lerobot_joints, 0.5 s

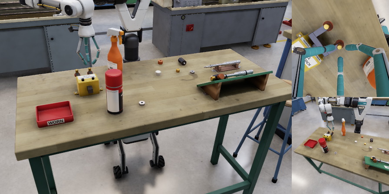R joints 122 84 -120 124 -87 89 98, 345 -342 1097, 0 0 -100, -51 86 0, 30, tips 0 -22 200, 18 10 199, -18 11 199. Torso joints 484. Base. Camera 1678 -503 1714, -79 29 -54, 33 94 3
{"j1.pos": 121.7, "j2.pos": 84.3, "j3.pos": -120.5, "j4.pos": 123.6, "j5.pos": -87.5, "j6.pos": 89.2, "j7.pos": 97.5, "grip.pos": 17, "thumb_x.pos": 0.0, "thumb_y.pos": -21.6, "thumb_z.pos": 199.6, "index_x.pos": 18.2, "index_y.pos": 10.5, "index_z.pos": 199.3, "middle_x.pos": -18.2, "middle_y.pos": 10.5, "middle_z.pos": 199.3, "t1.pos": 484.3, "forward.pos": 0.0, "left.pos": 0.0, "turn_left.pos": 0.0}

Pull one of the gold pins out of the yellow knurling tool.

{"j1.pos": 118.7, "j2.pos": 84.1, "j3.pos": -121.9, "j4.pos": 123.1, "j5.pos": -89.9, "j6.pos": 85.6, "j7.pos": 96.7, "grip.pos": 15, "thumb_x.pos": 0.0, "thumb_y.pos": -17.9, "thumb_z.pos": 199.6, "index_x.pos": 16.2, "index_y.pos": 9.5, "index_z.pos": 199.3, "middle_x.pos": -16.2, "middle_y.pos": 9.5, "middle_z.pos": 199.3, "t1.pos": 484.3, "forward.pos": 0.0, "left.pos": -0.1, "turn_left.pos": 0.0}
